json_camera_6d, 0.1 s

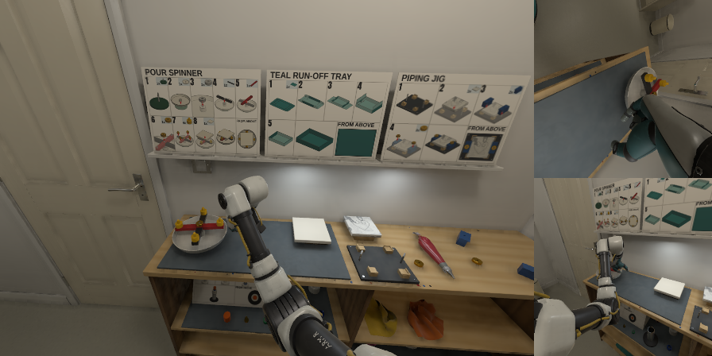R -75 179 715, 29 46 84, -91 40 9, 25, tips 15 19 124, 15 75 125, 7 44 74, -10 40 66, -21 39 60. Base. Head -38 24. Camera 618, 2 -90 -44
{"arm": {"position": [-0.075, 0.179, 0.715], "rotation": [0.295, 0.790, -0.537, -0.912, 0.400, 0.089], "gripper": 0.025, "thumb": [0.015, 0.019, 0.124], "index": [0.015, 0.075, 0.125], "middle": [0.007, 0.044, 0.074], "ring": [-0.010, 0.040, 0.066], "little": [-0.021, 0.039, 0.060]}, "base": [0.000, 0.000, 0.000], "head": [-0.655, 0.419]}

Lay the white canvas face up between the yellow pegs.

{"arm": {"position": [-0.014, 0.188, 0.723], "rotation": [0.535, 0.704, -0.468, -0.793, 0.609, 0.011], "gripper": 0.025, "thumb": [0.015, 0.019, 0.124], "index": [0.015, 0.074, 0.126], "middle": [0.007, 0.043, 0.074], "ring": [-0.010, 0.040, 0.066], "little": [-0.021, 0.039, 0.060]}, "base": [0.000, 0.000, 0.000], "head": [-0.655, 0.420]}
